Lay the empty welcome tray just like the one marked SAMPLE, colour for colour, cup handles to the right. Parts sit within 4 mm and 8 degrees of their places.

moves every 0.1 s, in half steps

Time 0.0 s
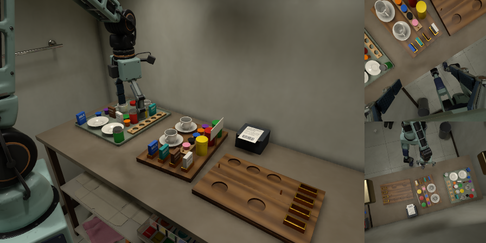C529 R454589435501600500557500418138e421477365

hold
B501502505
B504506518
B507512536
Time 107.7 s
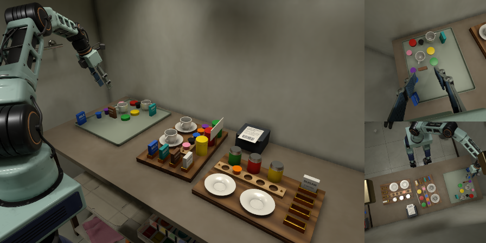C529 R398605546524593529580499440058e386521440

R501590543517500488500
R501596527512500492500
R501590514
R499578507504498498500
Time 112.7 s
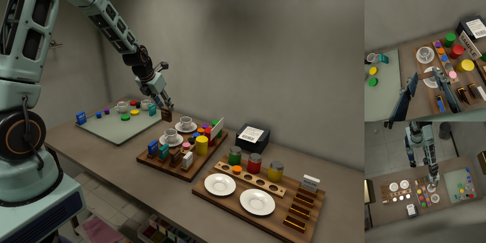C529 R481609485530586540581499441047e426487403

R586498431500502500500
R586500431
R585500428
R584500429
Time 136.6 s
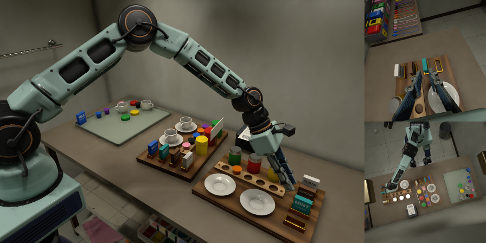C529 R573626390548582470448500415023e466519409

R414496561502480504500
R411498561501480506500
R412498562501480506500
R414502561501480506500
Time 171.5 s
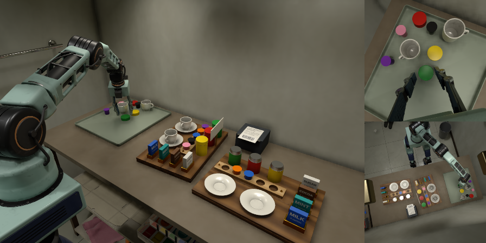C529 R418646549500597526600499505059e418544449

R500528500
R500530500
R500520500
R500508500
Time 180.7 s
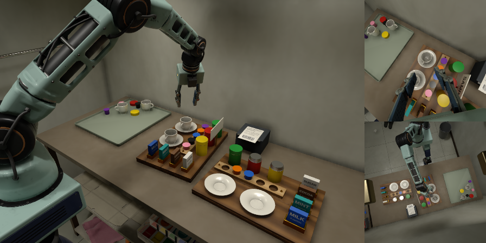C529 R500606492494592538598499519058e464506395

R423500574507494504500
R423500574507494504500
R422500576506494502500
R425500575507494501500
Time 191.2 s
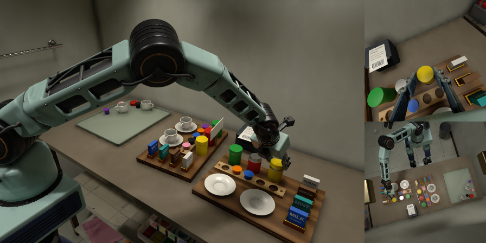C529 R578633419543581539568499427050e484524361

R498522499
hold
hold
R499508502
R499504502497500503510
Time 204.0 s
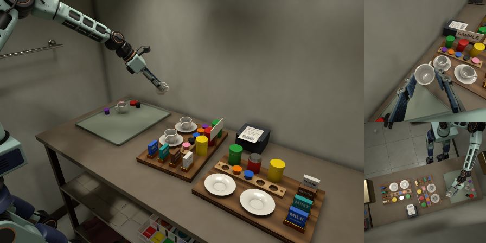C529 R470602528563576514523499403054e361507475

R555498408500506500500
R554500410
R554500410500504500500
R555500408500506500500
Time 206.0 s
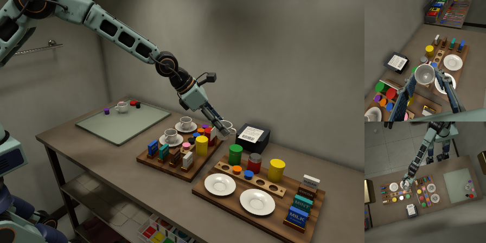C529 R531602427564577502505499400054e408504420

R555502408
R555506408501504498500
R555516411501506498500
R551528415
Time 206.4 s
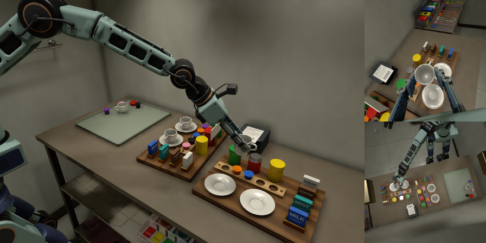C529 R542604407564577500501499400054e416512409

R549548421498504499500
R544564430500504497500
R535580446500504497500
R526590459
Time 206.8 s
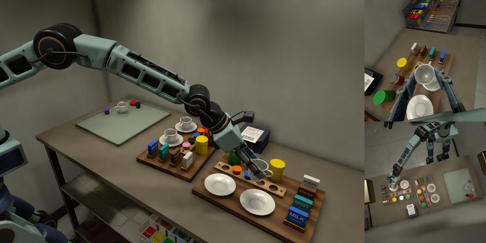C529 R551619393564577498498499400054e424528400

R516590474
R509574489
R503544497
R500514500
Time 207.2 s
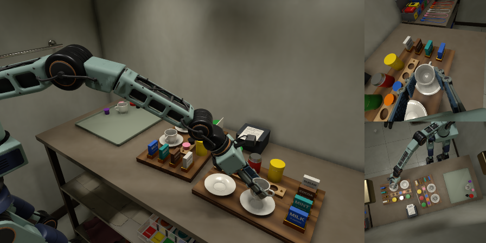C529 R553633390565576498498499400054e428540398

hold
hold
R500512500
R500522500
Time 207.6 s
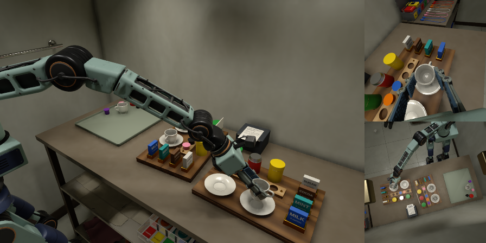C529 R552634390565576498499499400054e428541398

R500518500
hold
hold
hold
hold
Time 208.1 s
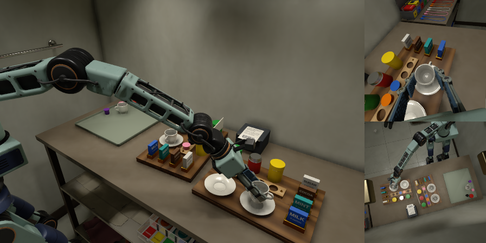C529 R553636390565576498498499400054e429542398

R502506501500504500500
R503514503500506500500
R502524504
R502526501500502500500
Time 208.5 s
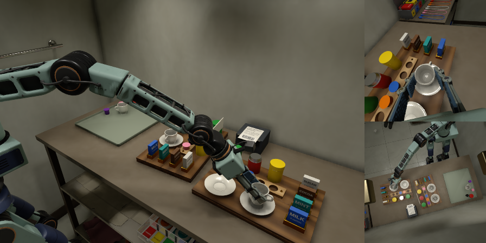C529 R553639391565576496496499400054e429545399

R501518498
R498510499
hold
hold
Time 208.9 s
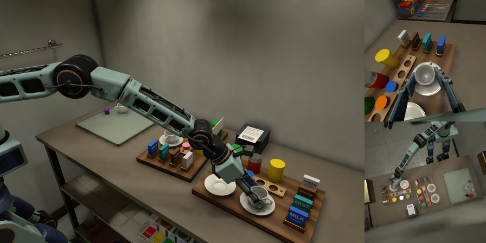C529 R553641391565576496495499400054e430547400

hold
R500500500500500500510
R500500500500500500508
hold
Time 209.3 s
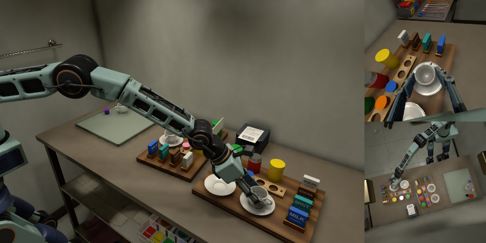C529 R553641391565576496495499400062e430547400

hold
hold
R500496500
R500490500
R500476500
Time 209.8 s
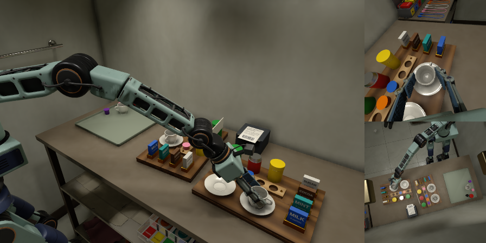C529 R553640391565576496495499400062e430546400

R499460502
R495438506
R487426515500500503500
R466440542
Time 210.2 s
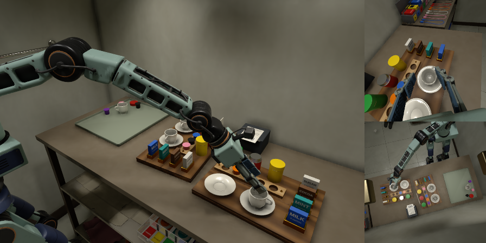C529 R551626393564577496495499400062e427536401

R446468569501500506505
R434484586501498508500
R434492583501500508500
R433498582501500508500
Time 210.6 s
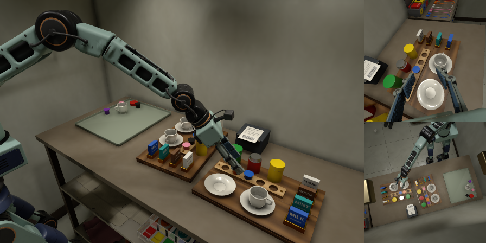C529 R537623411561580497496499400067e421521412

R430500585501500508500
R431500583501500508500
R434502583500500510500
R435502582498500509500
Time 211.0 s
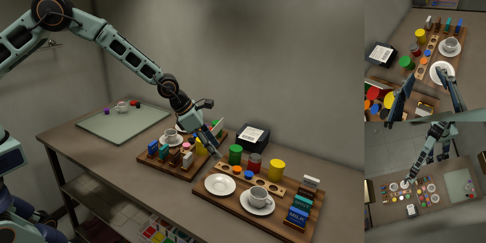C529 R522623429556583497496499400067e414512426

R433502585499500507500
R433500582501498508500
R433500582501498508500
R433502582501500508500
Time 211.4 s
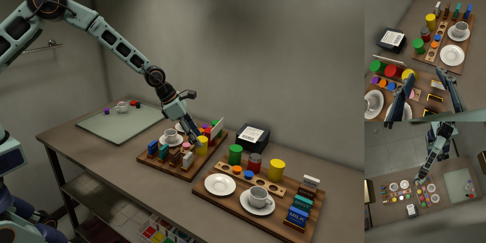C529 R508623447552586498497500400067e405507438

R433502585499500507500
R434502583499500507500
R435500582501500508500
R433500582501500508500
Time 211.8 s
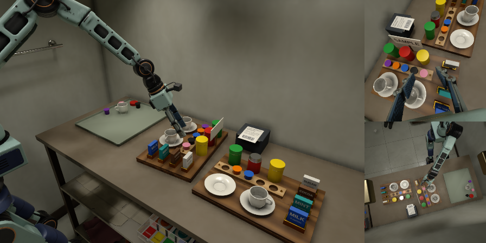C529 R493623465547588498497500400067e395505450

R433500582499500507500
R431502583499498507500
R433502582501498508500e463498532
R433500582501500508500e466500529
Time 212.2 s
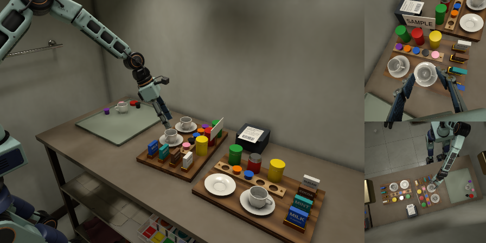C529 R479623483542591499498500400067e386504459

R433500585499500507500
R433502585499498507500
R434500583501498508500
R435500582501500508500
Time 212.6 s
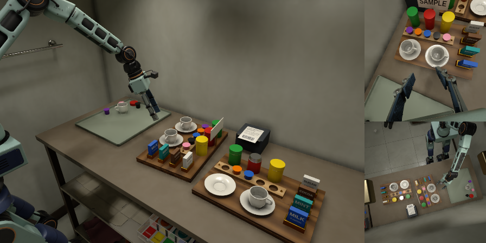C529 R464623502537593499498500400067e378505466

R433500585501500508500
R434500583499500507500
R434500583499498507500
R433502582501498508500
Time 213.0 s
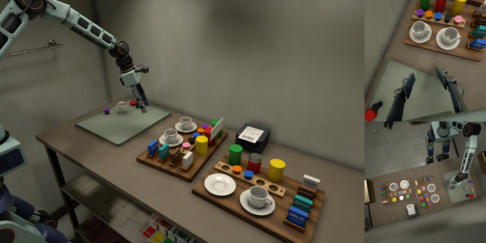C529 R450623520532595499499499400067e371508473

R433500582502498507500
R435500582501500506500
R433500585499500507500
R433502585501500508500
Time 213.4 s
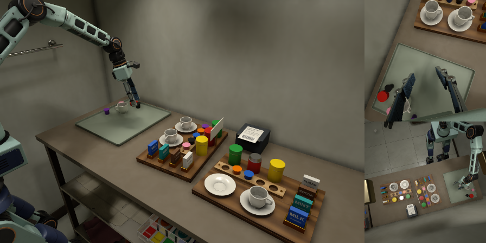C529 R435623539527596499499499400067e366514479

R435502582502498507500
R434504583502498507500
R433510585501498508500
R437518580499500507500
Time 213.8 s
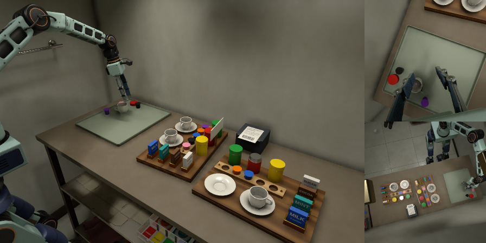C529 R422624554523597499500499400067e363523486

R439528577501500506500
R451542563502500504500
R465546546502500504500
R484530523
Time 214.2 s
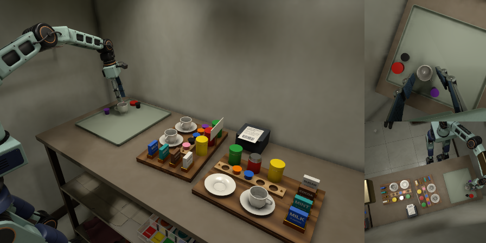C529 R411633569519598499499499400067e362539492

R494510508
hold
R500500500502498501500
hold
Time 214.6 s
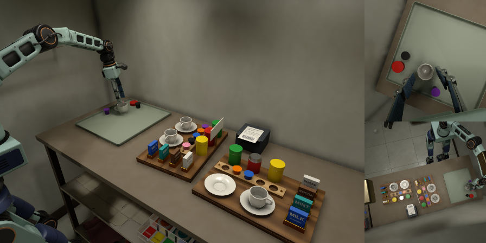C529 R410634569519598500500500400067e362540492

R503500500
hold
hold
R499512502
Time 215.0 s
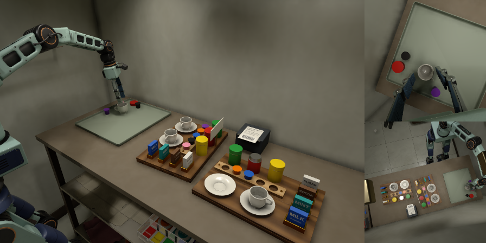C529 R411634569518598500500500400067e363540492

R497522503
R499518502
hold
hold
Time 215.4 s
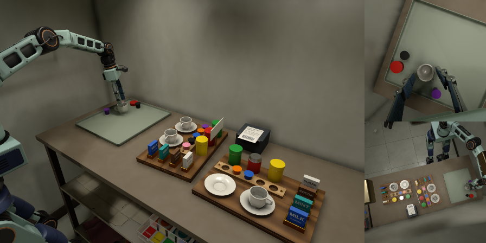C529 R410637569518598500500500400067e363542493

hold
hold
R500512500500502500500
R500526500500504500500
R500536500
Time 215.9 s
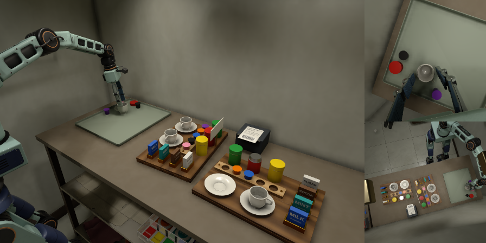C529 R410640569518598499499499400067e363544493

R502534501
R501528498
R500520500
R500510500
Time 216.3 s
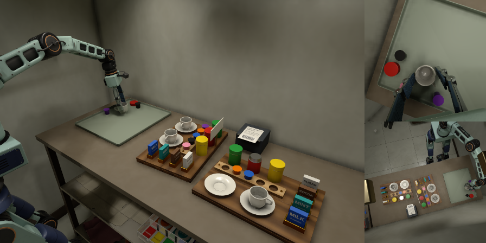C529 R411645569518598499498500400067e363548494

R500504500
hold
R500500500500500500484
hold
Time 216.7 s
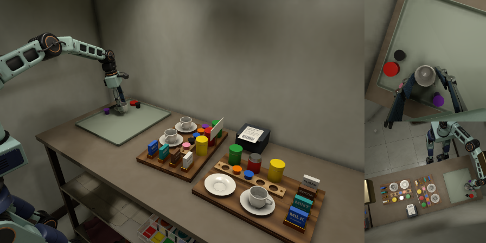C529 R411646569518598499498500400066e363548494

hold
hold
hold
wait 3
R500488500
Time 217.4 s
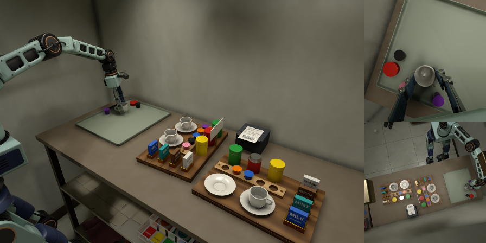C529 R411646569518598499498500400055e363548494

R500476500
R500464500
R498464499
R499474502
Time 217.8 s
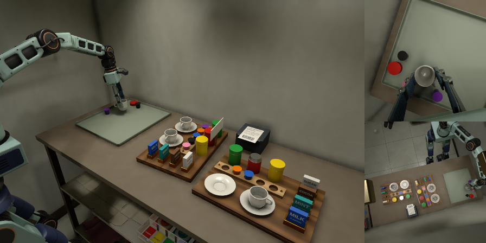C529 R411640569518598499498500400055e363544493

hold
hold
R501500498
hold
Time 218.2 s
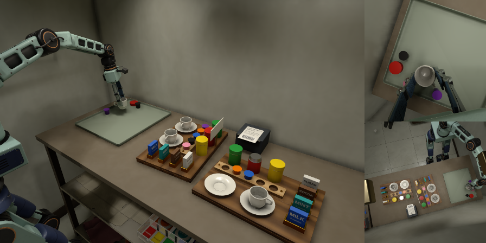C529 R411639569518598499498500400055e363544493

hold
B500496500
B500489500
B500481500
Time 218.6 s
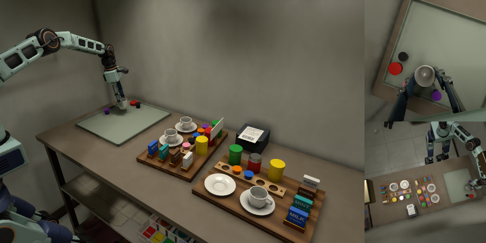C529 R411639569519598499498499400055e364544492

B500475500
B500471500
B500469500
B500468500
